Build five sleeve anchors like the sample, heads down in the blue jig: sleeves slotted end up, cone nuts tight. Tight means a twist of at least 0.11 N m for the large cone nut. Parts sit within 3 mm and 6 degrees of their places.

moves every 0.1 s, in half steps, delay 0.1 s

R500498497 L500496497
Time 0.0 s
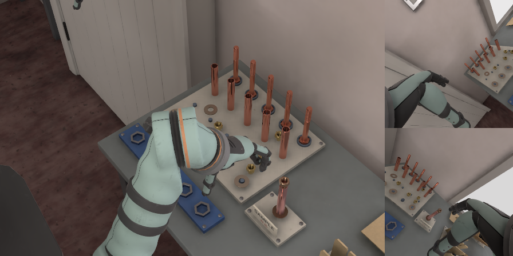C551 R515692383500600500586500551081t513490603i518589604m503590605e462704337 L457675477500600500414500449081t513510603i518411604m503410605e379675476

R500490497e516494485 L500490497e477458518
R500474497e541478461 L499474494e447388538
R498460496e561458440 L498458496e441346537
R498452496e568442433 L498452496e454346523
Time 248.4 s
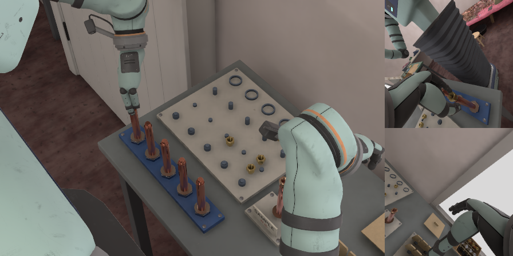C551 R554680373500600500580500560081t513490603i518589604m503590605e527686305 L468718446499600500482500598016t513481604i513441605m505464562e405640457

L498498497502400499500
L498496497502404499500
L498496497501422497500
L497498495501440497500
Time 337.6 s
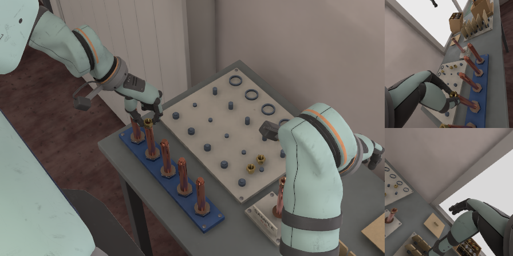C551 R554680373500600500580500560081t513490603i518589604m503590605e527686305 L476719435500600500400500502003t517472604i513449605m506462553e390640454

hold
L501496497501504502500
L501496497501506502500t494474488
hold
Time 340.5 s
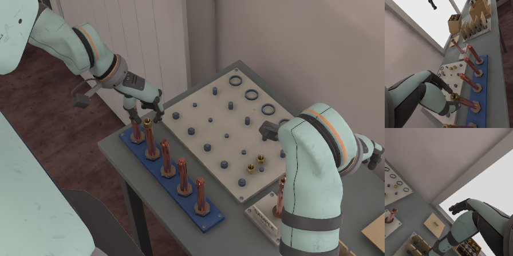C551 R554680373500600500580500560081t513490603i518589604m503590605e527686305 L476717435500600500400500504014t514479604i513442605m506463554e390639454

L499492498m499500505
hold
Lm500501503
Lm500500502
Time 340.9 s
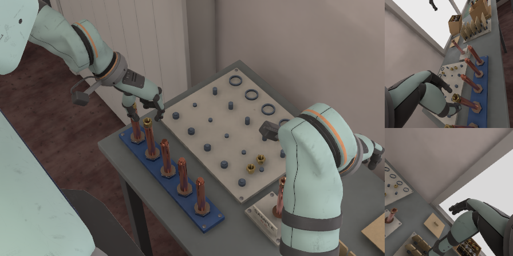C551 R554680373500600500580500560081t513490603i518589604m503590605e527686305 L476716435500600500400500504016t513481604i513441605m505463560e390638454

hold
Le494514494
Le483530486
Le480542481
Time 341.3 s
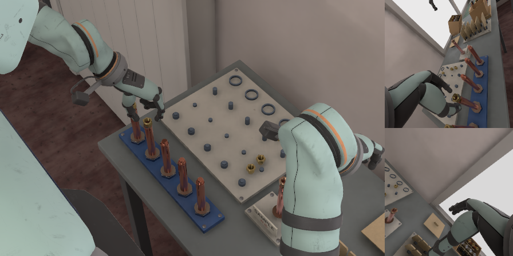C551 R554680373500600500580500560081t513490603i518589604m503590605e527686305 L476716435500600500400500504016t513481604i513441605m505463562e389639454

Le478548478
L501496497e479552475
Le484548475
hold
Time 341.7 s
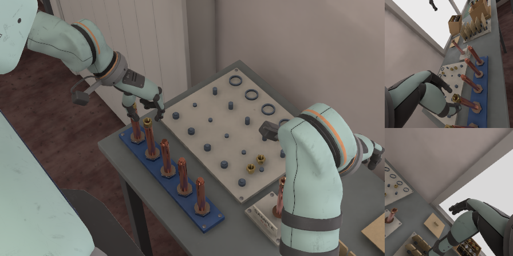C551 R554680373500600500580500560081t513490603i518589604m503590605e527686305 L476716435500600500400500504016t513481604i513441605m505463562e385649449

hold
hold
L503486496
L511474496500502500500
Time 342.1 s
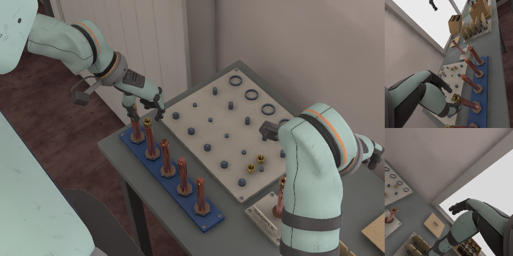C551 R554680373500600500580500560081t513490603i518589604m503590605e527686305 L476716435500600500400500504016t513481604i513441605m505463562e383652447

L539474492500510500500
L569484489500520500500
L591502486500526500500
L600518485500528500500
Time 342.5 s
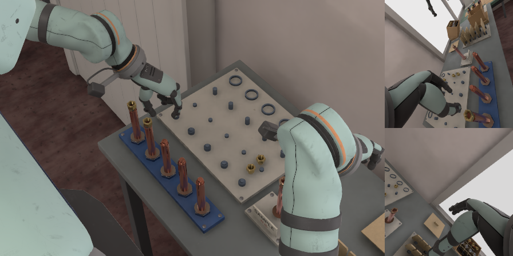C551 R554680373500600500580500560081t513490603i518589604m503590605e527686305 L487712434500600500401500514016t513481604i513441605m505463562e391653450

L601528485500528500500
L599534484502528499500
L595540486502528499500e604540476
L593546487502528499500
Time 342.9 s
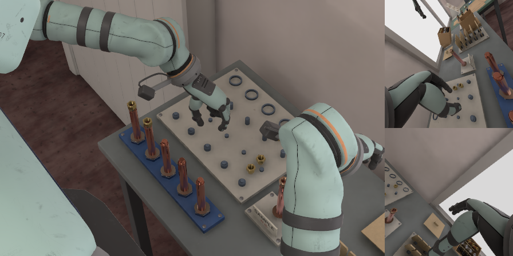C551 R554680373500600500580500560081t513490603i518589604m503590605e527686305 L509720431499600500406500535016t513481604i513441605m505463562e415661450

L588552485502526499500
L583552488501524497500
L561548491501516497500
L537540493502508499500
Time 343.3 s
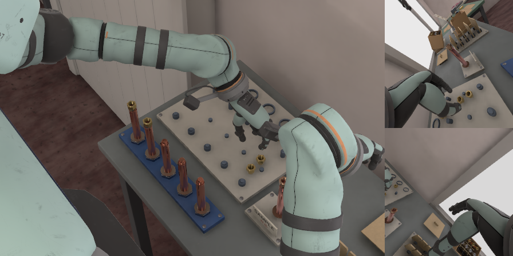C551 R554680373500600500580500560081t513490603i518589604m503590605e527686305 L529731429500600499415500553016t513481604i513441605m505463562e438668442

L514528497
L502516499
L497506499
L497500499
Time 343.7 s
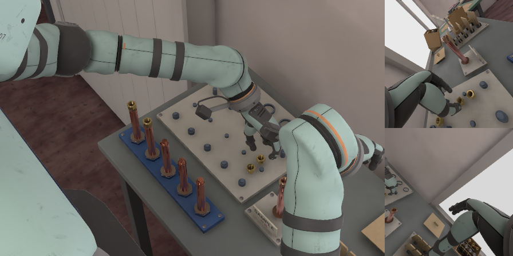C551 R554680372500600500580500560081t513490603i518589604m503590605e527686305 L532737428500600500416500555016t513481604i513441605m505463562e445671436

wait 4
L497496499
hold
hold
hold
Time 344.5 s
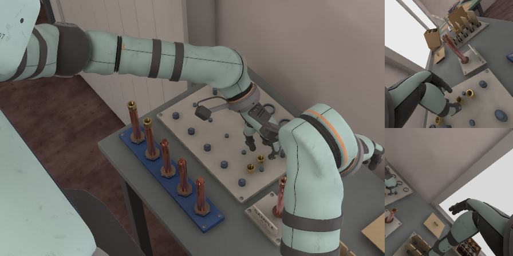C551 R554680373500600500580500560081t513490603i518589604m503590605e527686305 L532737428500600500416500555016t513481604i513441605m505463562e445671436

L500504500500508500500
L500512500500514500500
L499518498500512500500
L498522497500508500500
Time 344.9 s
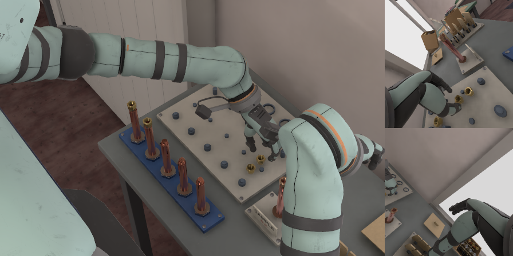C551 R554680373500600500580500560081t513490603i518589604m503590605e527686305 L532740428500600500420500560016t513481604i513441605m505463562e447671434

L497518499
L497510499
L497504499
hold
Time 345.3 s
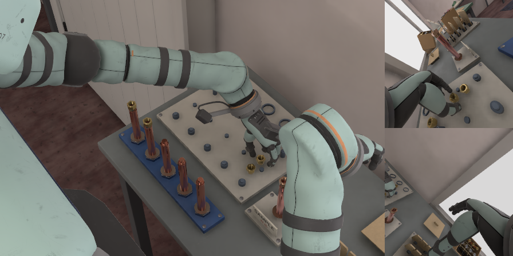C551 R554680373500600500580500560081t513490603i518589604m503590605e527686305 L532744428500600500421500562016t513481604i513441605m505463562e449672432

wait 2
Lt500495500i500505500
L499496498
Li500505500
Lt500496500i500506500
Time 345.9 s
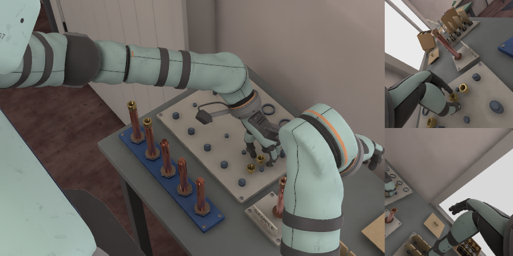C551 R554680373500600500580500560081t513490603i518589604m503590605e527686305 L532744429500600500421500562012t513478604i513444606m505463562e449673431

Lt499497500i500505500
Lt499497500i500506500
Lt499500500i500502499
Lt501495499i501506498m500500499
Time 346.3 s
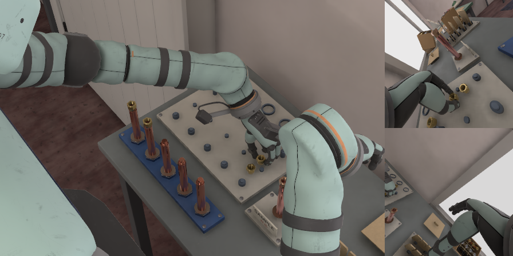C551 R554680373500600500580500560081t513490603i518589604m503590605e527686305 L532744428500600500421500562007t513475605i513448606m505463562e449673431

Lm500500497
Lt501493498
Lm500500497
Lm500500497
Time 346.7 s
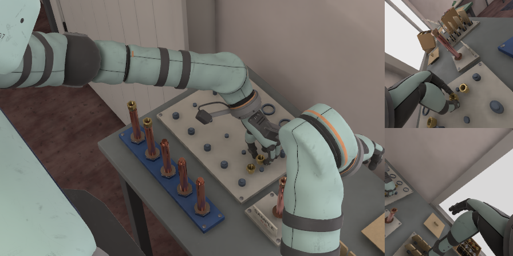C551 R554680373500600500580500560081t513490603i518589604m503590605e527686305 L532744429500600500421500562006t513475605i513449605m505463560e449673431

Li500506499
L499492498m500500497
L499482498
L495472498500496500500
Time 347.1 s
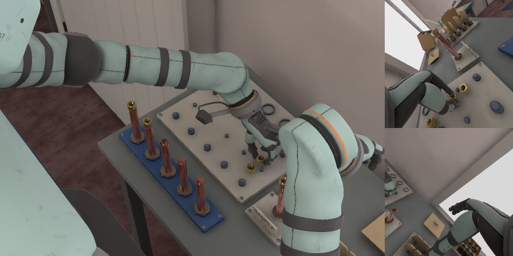C551 R554680373500600500580500560081t513490603i518589604m503590605e527686305 L532743428500600500421500562006t513475604i513449606m505463557e449672431

L487464498500486500500
L480462497500476500500
L476466498500470500500
L473470497500466500500
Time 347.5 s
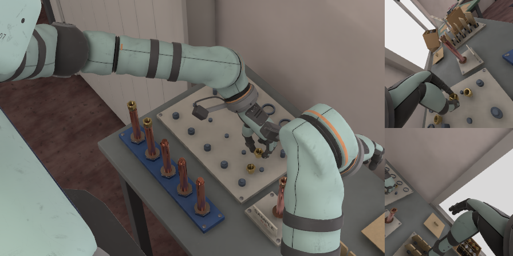C551 R554680373500600500580500560081t513490603i518589604m503590605e527686305 L530737428500600500416500554006t513475604i513449606m505463556e442671437

L474472494500464500500
L472472495498462501500
L472474495498464501500
L471476493500464500500
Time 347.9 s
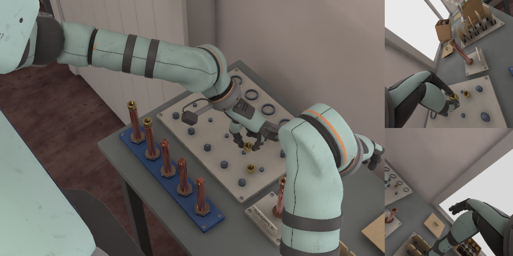C551 R554680373500600500580500560081t513490603i518589604m503590605e527686305 L524731428500600500404499529006t513475604i513449606m505463556e432670442

L470474496500464500500
L470476496500462500500
L469476494500462500500
L469478494500464500500
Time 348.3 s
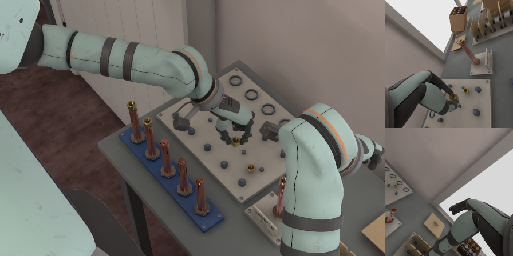C551 R554680373500600500580500560081t513490603i518589604m503590605e527686305 L518726427500600500400500501006t513475604i513449606m505463556e423672442

L469478494500464500500
L468478495500464500500
L468480495500464500500
L469480494500464500500
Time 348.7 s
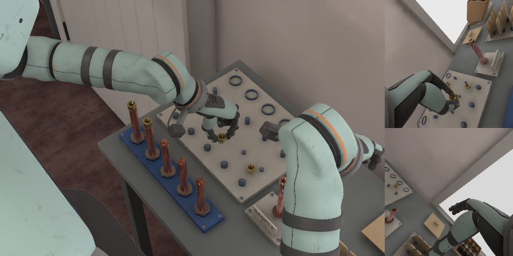C551 R554680373500600500580500560081t513490603i518589604m503590605e527686305 L511721427500600500403500474006t513475604i513449606m505463556e417676440

L469480494500464500500
L468480495500462500500e488518482
L468480495501462502500
L468482495501464502500
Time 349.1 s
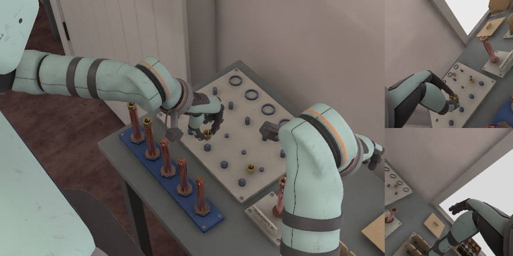C551 R554680373500600500580500560081t513490603i518589604m503590605e527686305 L504718426500600500415500448006t513475604i513449606m505463556e412680435

L468482495500464500500
L467482494500464500500
L465484494501464502500
L465484494501464502500
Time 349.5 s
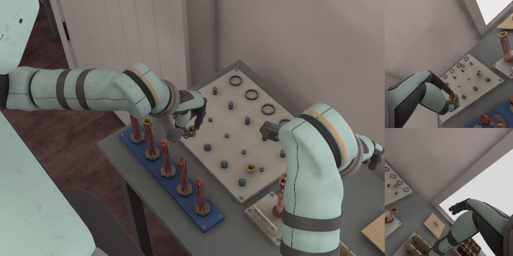C551 R554680373500600500580500560081t513490603i518589604m503590605e527686305 L497714425500600500432500426006t513475604i513449606m505463556e410686428

L467486494501464502500
L465488494501466502500e497528449
L462492494500472500500
L468500495500482500500
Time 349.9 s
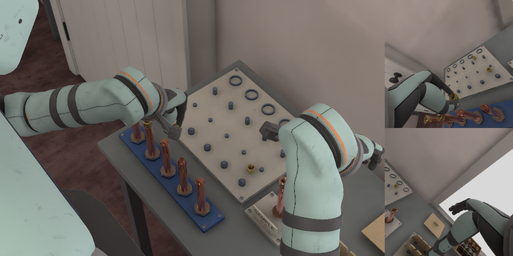C551 R554680373500600500580500560081t513490603i518589604m503590605e527686305 L489711425500600500454500411006t513475604i513449606m505463556e409693417

L479510496
L491512496
L496508497
L499506498
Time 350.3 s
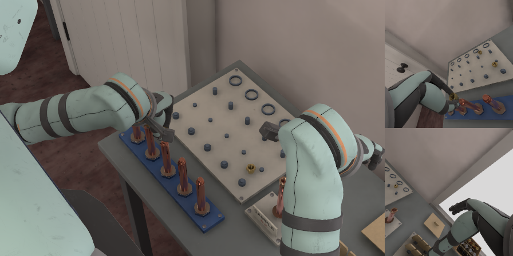C551 R554680372500600500580500560081t513490603i518589604m503590605e527686305 L484713424500600500462500408006t513475604i513449606m505463556e406694413

hold
hold
L499498498
hold
hold
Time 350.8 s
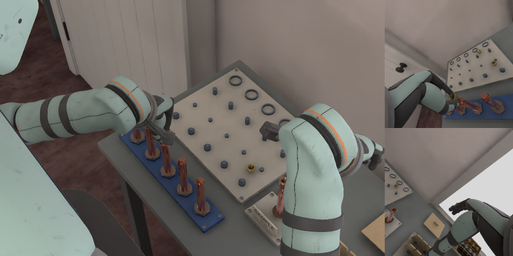C551 R554680372500600500580500560081t513490603i518589604m503590605e527686305 L484714424500600500462500408006t513475604i513449606m505463556e405694414

hold
L497500499t501491498i502510496m500500499
L497504499t501490497i502512495m500500498
L497506499t501489497
L497506499t501488497i502511496m500499498
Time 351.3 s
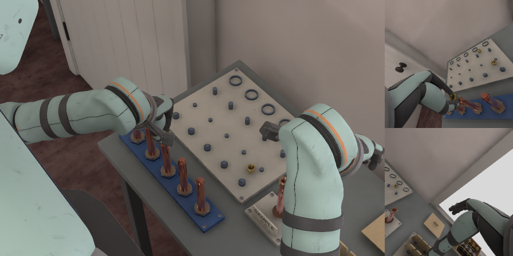C551 R554680373500600500580500560081t513490603i518589604m503590605e527686305 L484715424500600500462500408006t513475604i513450605m505463555e405694414

L499504498
L499502498
L499502498
hold
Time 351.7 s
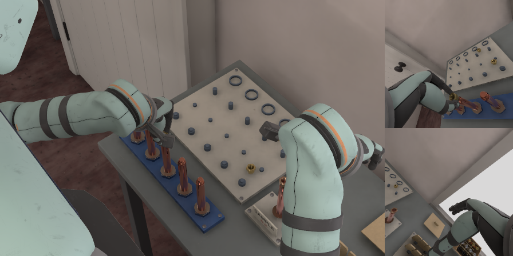C551 R554680373500600500580500560081t513490603i518589604m503590605e527686305 L484717424500600500462500408006t513475604i514450605m505462553e404694415

L499498498500506500500
L499498498500514500500
L499498498500534500500e477462561
L500498500500558500500
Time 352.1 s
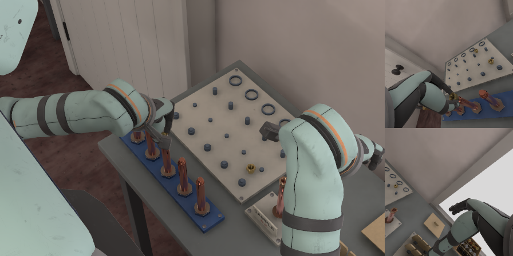C551 R554680372500600500580500560081t513490603i518589604m503590605e527686305 L484717424500600500454500411006t513475604i514450605m505462553e403692417

L500498500500582500500
L499498498500600500500
L498498497498610501500
L498498497498612501500
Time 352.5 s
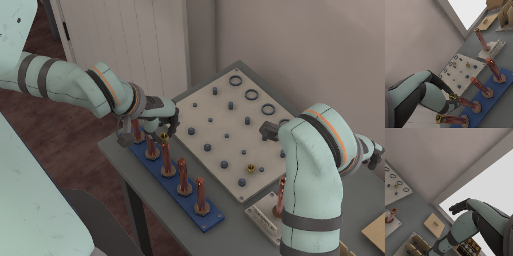C551 R554680373500600500580500560081t513490603i518589604m503590605e527686305 L484717424499600501410500457006t513475604i514450605m505462553e395674438

L498500497497610499500
L499500498497610499500
L501498502497606499500
L502498503497602499500
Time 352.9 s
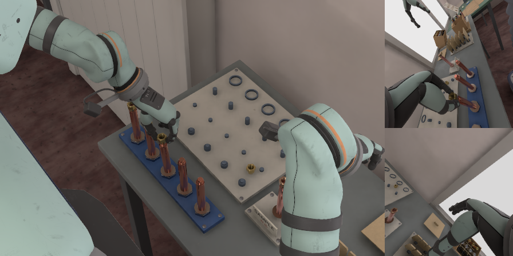C551 R554680373500600500580500560081t513490603i518589604m503590605e527686305 L484717423499600501408499538006t513475604i514450605m505462553e397651453

L500496500498604501500
L500496496497610499500
L499498494497612499500
L499496494498610501500
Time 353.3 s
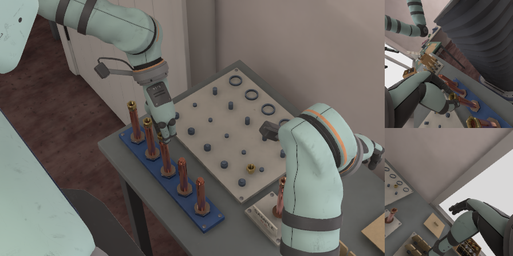C551 R554680373500600500580500560081t513490603i518589604m503590605e527686305 L484717424500600501463500593006t513475604i514450605m505462553e409646456

L500496496501610502500
L500498496500610500500
L500498496500610500500
L498498497501612502500
